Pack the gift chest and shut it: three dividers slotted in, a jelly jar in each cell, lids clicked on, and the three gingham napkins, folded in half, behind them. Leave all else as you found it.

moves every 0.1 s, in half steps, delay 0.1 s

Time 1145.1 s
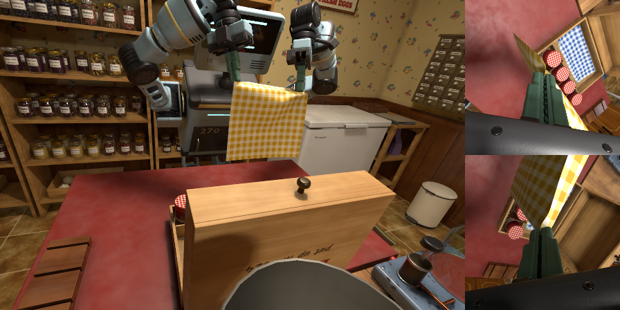C527 R504527402524590464584463461001e433525430 L554531421503590457458462417002e597527488

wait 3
B503496500
B507490500
B512483500
L496502496500500500500 B516477500
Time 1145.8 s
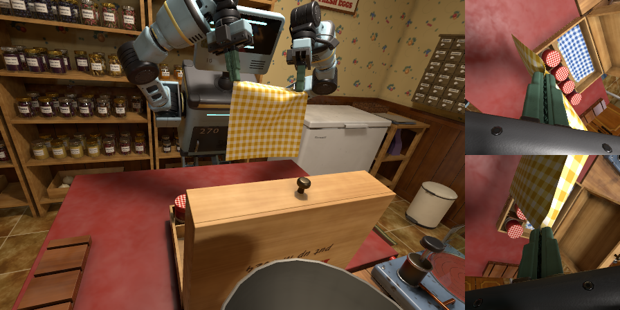C527 R504527401523590464584463461001e431525429 L553531419503590457458462417002e596527486

B519472500
B521469500
B522467500
B522467500
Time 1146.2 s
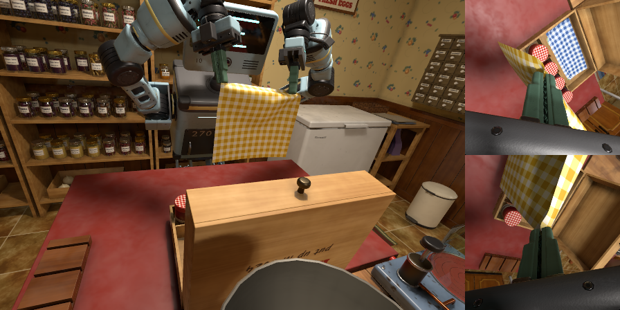C527 R495527389524590464584463461001e423525417 L544531408503590457458462417002e588527475

B522468499
B521470499
B518474500
B515478500
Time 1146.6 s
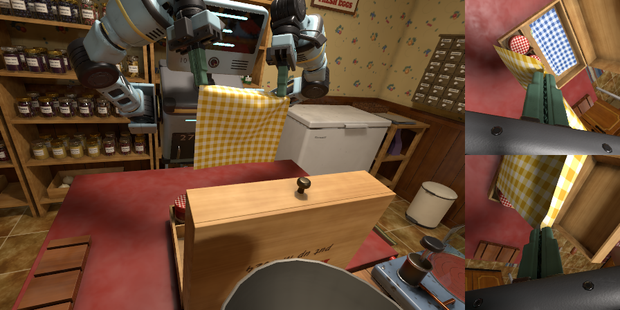C527 R483527373524590464584463461001e410525400 L532532392503590457458462417002e576527458

R502498504 B511484500
B506491500
hold
hold
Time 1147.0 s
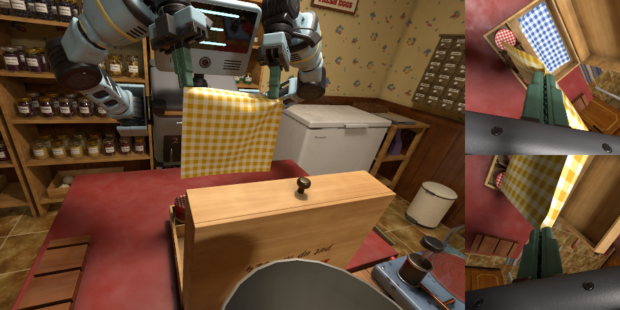C527 R478527367524590464584462461001e407525396 L528532386503590457458462417002e572527453

hold
hold
hold
hold
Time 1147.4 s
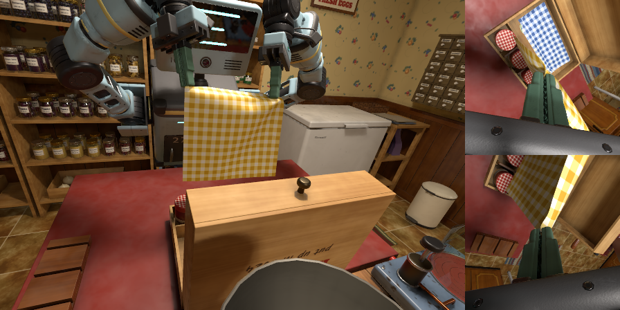C527 R479527368524590464584463461001e407525396 L528531386503590457458462418002e572527453

hold
hold
hold
hold
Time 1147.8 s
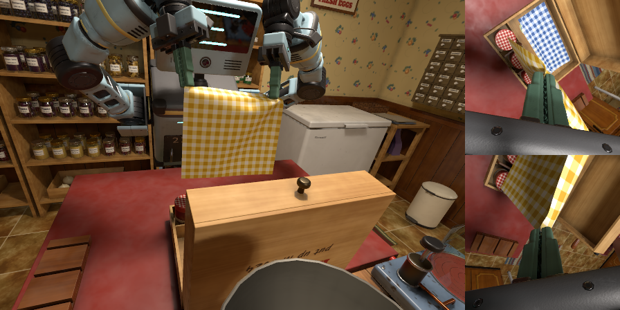C527 R479527368524590464584463461001e407525396 L528531386503590457458462418002e572527453

hold
hold
hold
hold
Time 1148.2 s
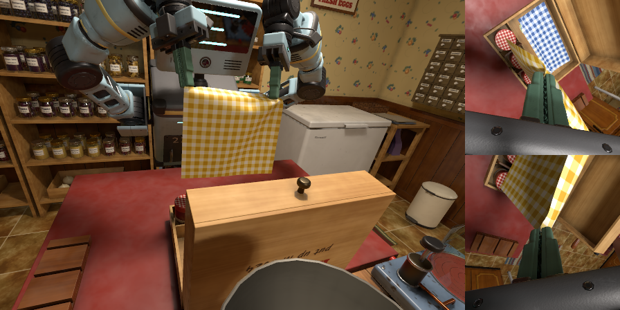C527 R479527368524590464584463461001e407525396 L528531386503590457458462418002e572527453

hold
hold
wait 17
R503502494 L503500494
R505504486 L505502486
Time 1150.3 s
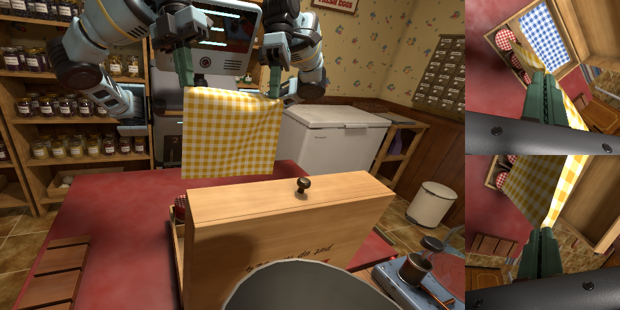C527 R479527368524590464584463461001e407525396 L528531386503590457458462418002e572527453

R509506476 L509506476
R510506468 L512508470
R510506466 L513508466
R513508466499498499500 L511506464
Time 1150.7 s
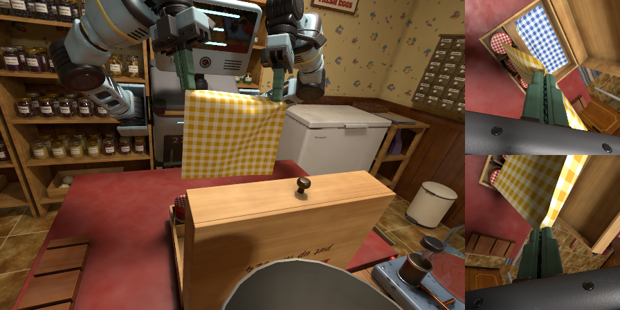C527 R480528363524590464584463461001e409526396 L530532382503590457458462417002e571528452

R514508464 L513506463
R511508464 L513508463
R513508466 L513510466
R513510466 L513510468
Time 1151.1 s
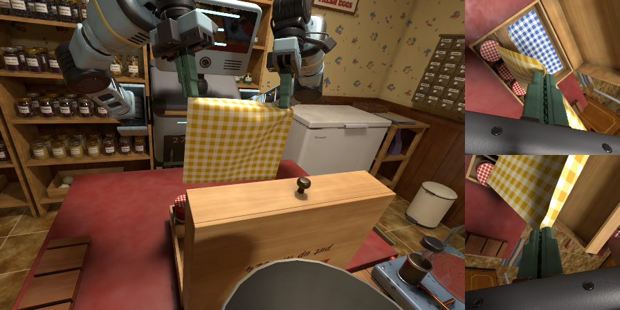C527 R483530355524590464584462461001e413527395 L533534373503590457458462417002e568529448

R510514471 L510514471
R506520479 L508520477
R504528484500500500500 L505526486
R502532491503500500500 L504532493
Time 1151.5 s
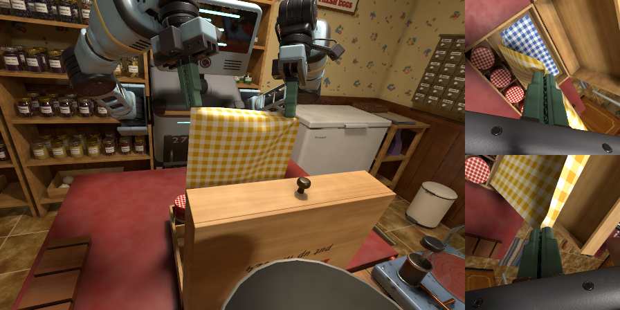C527 R485533349524590464584462462001e416529394 L535537367503590457458462417002e566531446

R501536496 L501536496501500501500
R501538496501500501500 L501538496
R500534497501500501500 L500534497503500500500
R501528499503500500500 L501528499504500501500
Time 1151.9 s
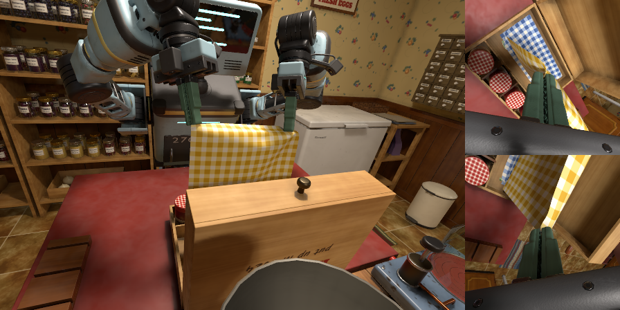C527 R486541348524591465584463461001e414533391 L535545366503591458458463417002e570535445

R500520500 L500522500
R500516500 L500514500
L500508500
hold
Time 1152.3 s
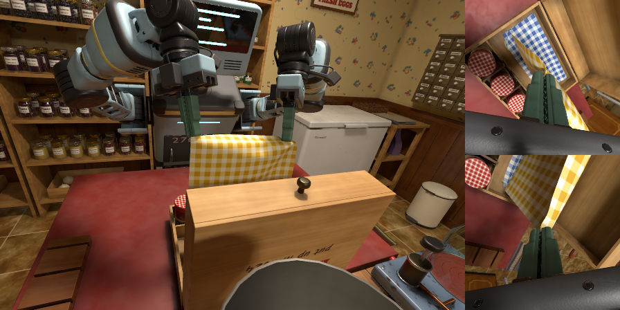C527 R486546347524591467584464461001e412536390 L536550366502591459458464417002e571538445

hold
hold
hold
hold
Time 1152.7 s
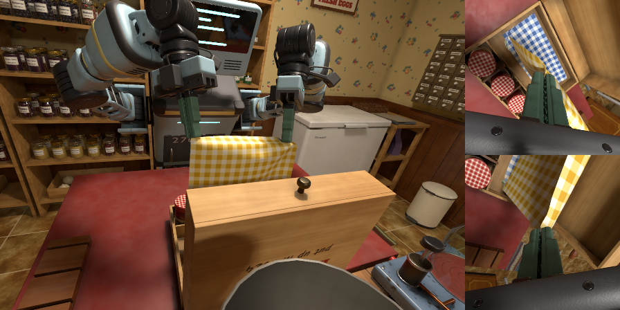C527 R486546347524591467584464461001e412536390 L536550366502591459458464417002e571538445

R503500500 L501498501
hold
hold
hold
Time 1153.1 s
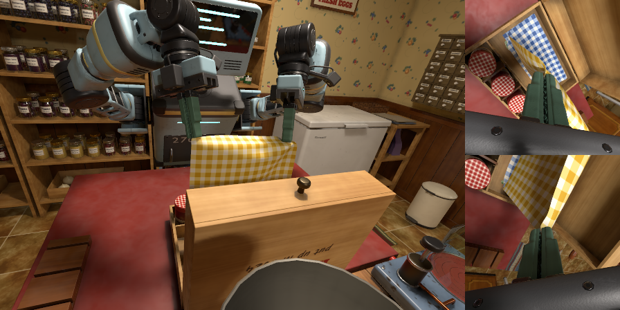C527 R486546347524591467584464461001e413536390 L536550366502591459458464417002e571538445

hold
R499504501 L499504501
R497506503501500501500 L497508506
R496510502 L495512509
R496514502 L495514512501500501500
R496516502501500501500 L495516512
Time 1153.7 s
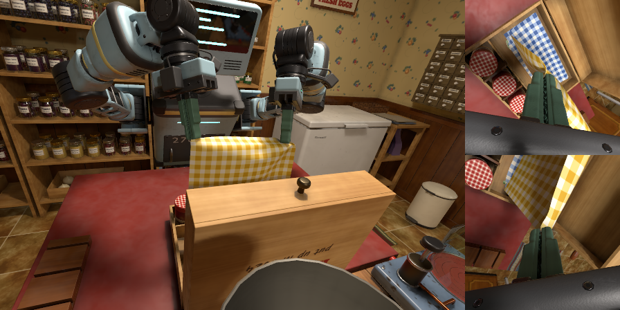C527 R485548348523592467585464460001e411537389 L535552367502591459458464417002e573539446

R497518503 L493516510501500501500
R497518503503500500500 L495518509
R496518502 L496518507
R497518500 L497518503
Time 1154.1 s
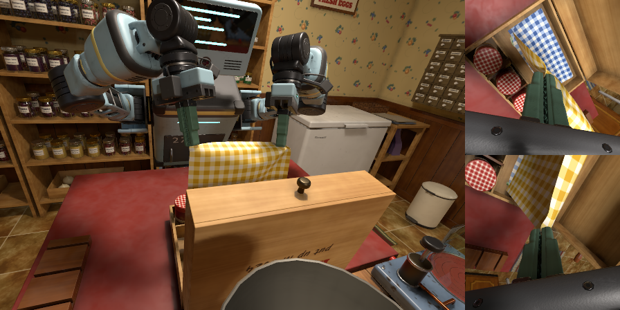C527 R485552348523592469585465460001e410540388 L534556369502592460459464416002e575541446

R499518499 L499518501
R500518500 L500520500
R500518500 L501520499
R500518500 L501518499
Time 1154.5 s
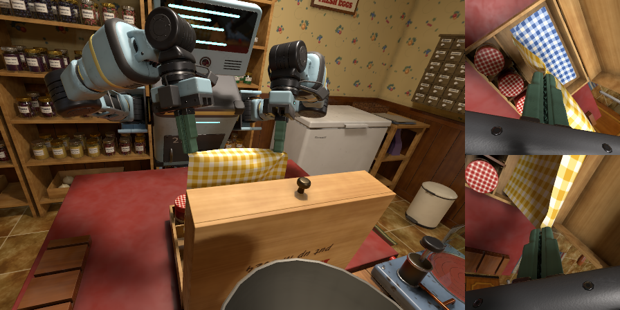C527 R485555348523592469585465460001e408541387 L533559370502592460459464416002e576543446

R500518497 L500518500
R500518497 L500518497
R503518497 L503516494
R504516493 L504514490
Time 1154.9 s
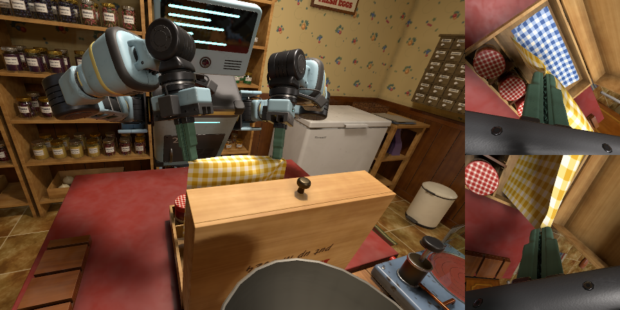C527 R485559348523592469585465460001e407544387 L534564369502592460459464416002e578545446

R504512490 L505514486
R504512487 L505512483
R505512486 L506512481
R505512486 L506512481
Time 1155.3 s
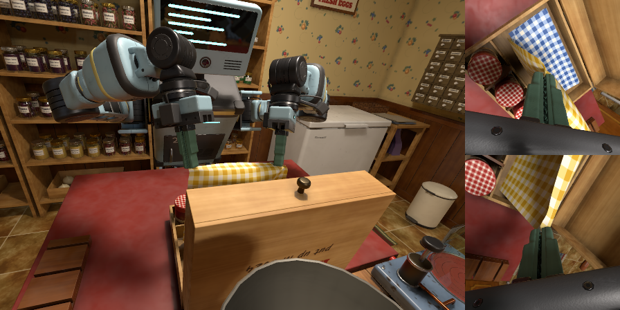C527 R485562346523592469585465460001e408545386 L535567366501592460459465416002e577547445

R504512487 L508512483
R504512487 L506512484
R504512487 L505514483
R505514488 L505514483
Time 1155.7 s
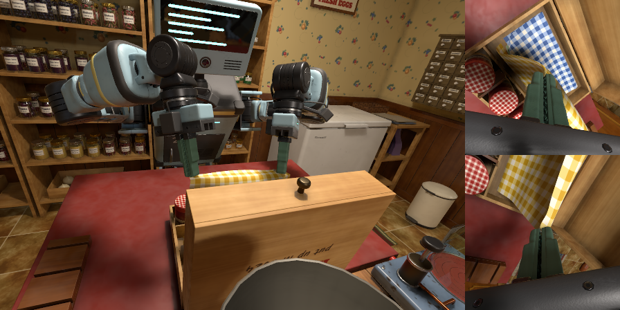C527 R486565343523592469585465460001e409547385 L536570362501592460458465416002e576549443

R505514488 L505514486
R504512490 L505512488
R502510491 L504510490
R503508494 L502508491
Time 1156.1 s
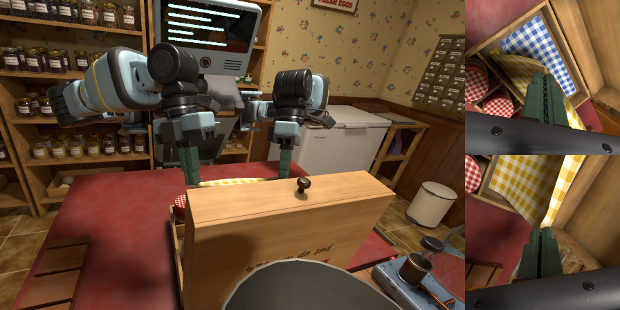C527 R487568341523592469585465460001e410548385 L537572359501592460459464416002e575550442

R501506496 L501506493
hold
hold
hold
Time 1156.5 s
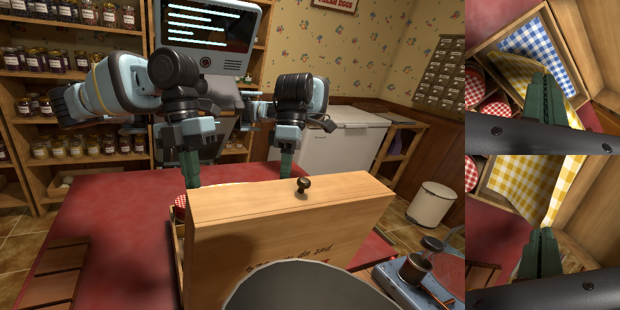C527 R488569340523592469585466460001e410549385 L538574358501592460458465416002e575550442

hold
hold
R503506494499500499500 L503506494
R505514486497502497500 L507514487
R508522477496502499500 L506522479499500499500
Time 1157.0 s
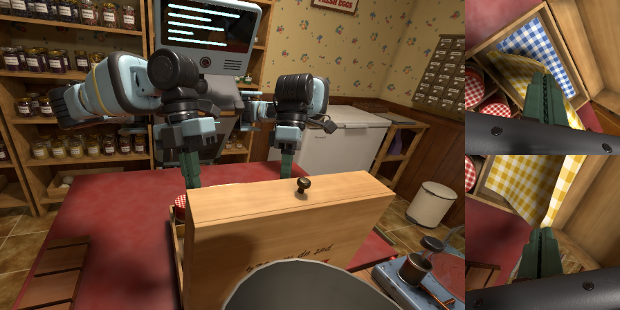C527 R488570339523592468585464460001e410549385 L538575357501592460459464416002e575551442

R510528474 L509528473497500497500
R510532471496500499500 L512532470497500497500
R510534468 L512534470496500499500
R510536471 L509534473
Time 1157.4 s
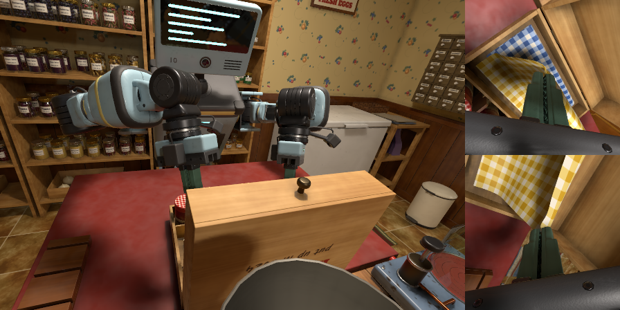C527 R490576333524591465584463461001e412552384 L540581351503591459458464417002e573554439

R509538478499500499500 L509536478
R504538490500500500500 L505538488500500500500
R500540503504500501500 L500538500504500501500
R495538514510498504500 L496534510510500504500
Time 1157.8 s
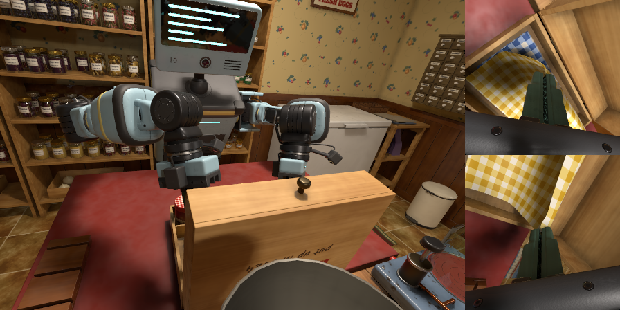C527 R491585329524591466584463461001e414556383 L541589347503591459458463417002e573558438

R494538521514498505500 L495530517514502505500
R492534523514498505500 L494530521516502506500
R493532526516498506500 L492530523517502505500
R491532527519498506500 L494528521519502506500
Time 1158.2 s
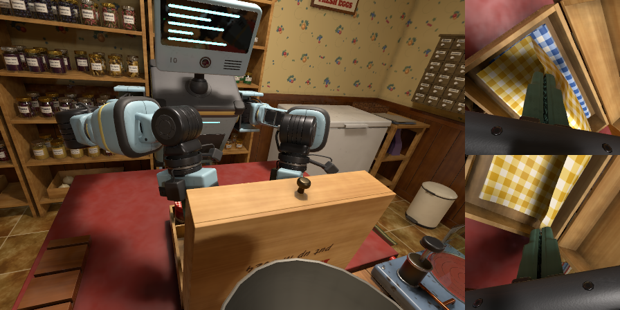C527 R490593334521595475586470458001e413560382 L540596351498595469458471414002e573561437

R493532526519498506500 L494528521519502506500
R494530521517498505500 L495524520517502505500
R495526520514498505500 L495520517514502505500
R495518514512498505500 L495516512512502505500
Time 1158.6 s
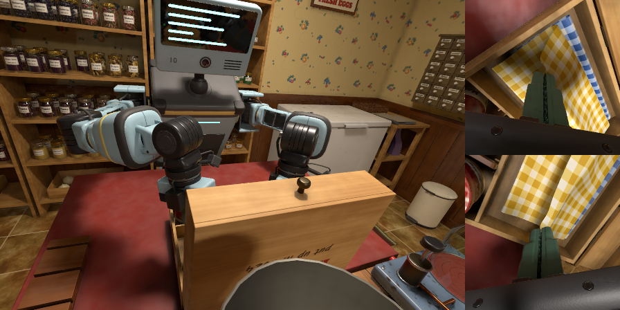C527 R488600339517598488588480456001e414563382 L539602356494598481458481411002e571564436

R496512510509498502500 L499512507509502502500
R497506506 L499506504
R499502501
hold
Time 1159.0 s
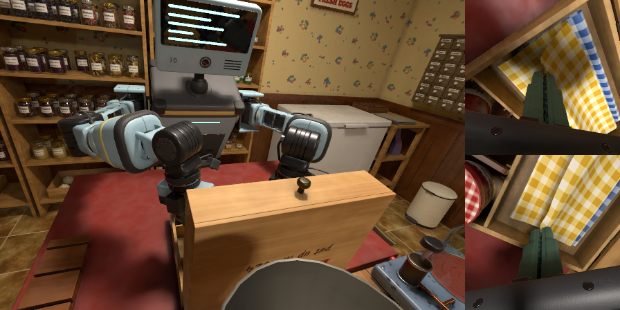C527 R488602341515599493588483456001e414565382 L538604357492599486457484411002e570565435

hold
hold
hold
hold
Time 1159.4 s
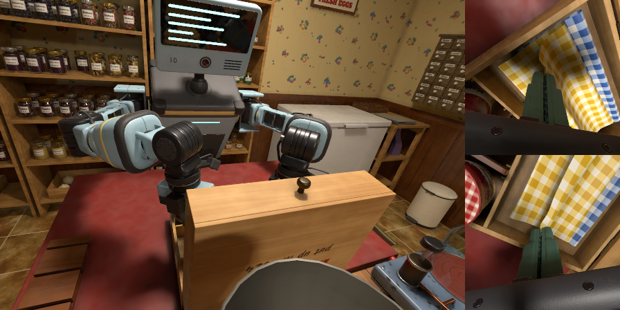C527 R488602341515599493588483456001e414565382 L538604357492599486457484411002e570565435

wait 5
R499504504504500501500 L499504504503500503500
R499510507509500502500 L499508507506500503500
R498516511512498505500 L498512511510500504500
R496520516516498506500 L494516516514502505500
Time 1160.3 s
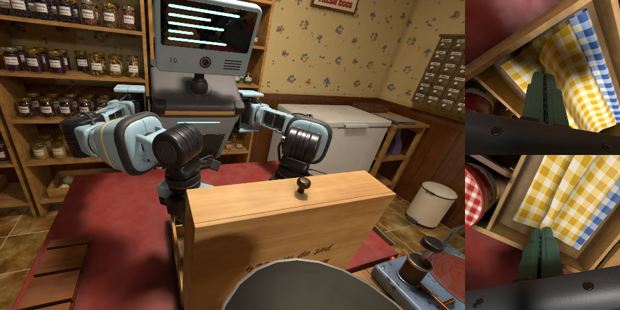C527 R488604342514599498589486456001e415565382 L538605358491599489458486410002e570565435

R495522517516498506500 L494518519517502505500
R496522516516498506500 L495518517517502505500
R495524514516498506500 L494520519516502506500
R496524513514498505500 L496520519514502505500
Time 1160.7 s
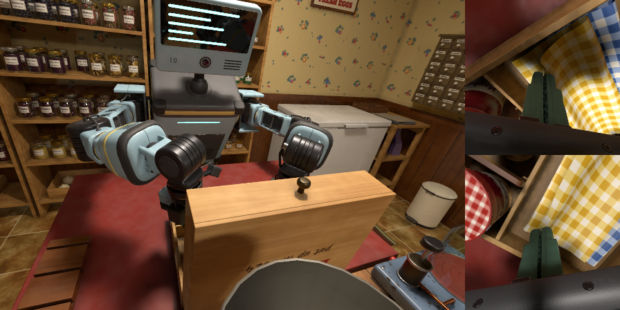C527 R487608346509599510590496456001e418567382 L537609362486599502457496410002e568567434

R498518511511498502500 L498514514511502502500
R499510507507498501500 L499508507507502501500
L499504504
L499500501501500501500
